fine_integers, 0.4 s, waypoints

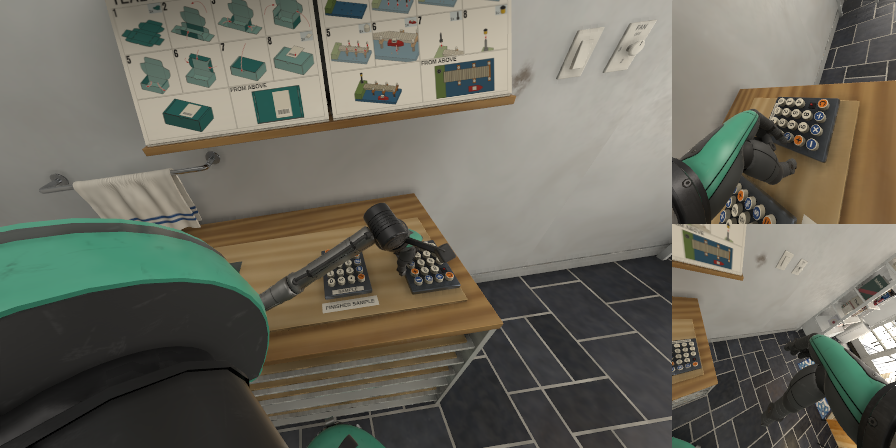R 482 -73 1281, 0 0 -100, 100 0 0, 96, tips 15 -12 123, 21 106 124, 4 106 125, -13 107 122, -28 104 102. L 484 212 816, -5 0 -100, -100 -9 5, 15, tips 15 -27 124, 15 -70 126, 6 -44 74, -10 -40 66, -21 -39 59. Base. Head 43 34. Camera 130 60 1282, 51 56 -65, 67 -73 -10
48248,-7318,128069,-22213,-22207,-16,9600,1493,-1202,12307,2112,10563,12424,394,10632,12533,-1255,10667,12163,-2815,10435,10223,48366,21220,81627,22891,-21018,-478,1483,1541,-2724,12420,1452,-7039,12641,643,-4374,7428,-970,-4030,6580,-2143,-3883,5943,0,0,0,7498,6009

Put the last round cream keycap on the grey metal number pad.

48178,-7248,128062,-22221,-22215,-17,9600,1492,-1200,12307,2112,10562,12425,393,10631,12533,-1256,10665,12164,-2815,10434,10224,39028,35088,82558,25566,-18400,166,1352,1582,-2794,12420,1544,-6704,12565,637,-4376,7421,-972,-4033,6580,-2123,-3878,5949,4,-13,-5,7495,6006
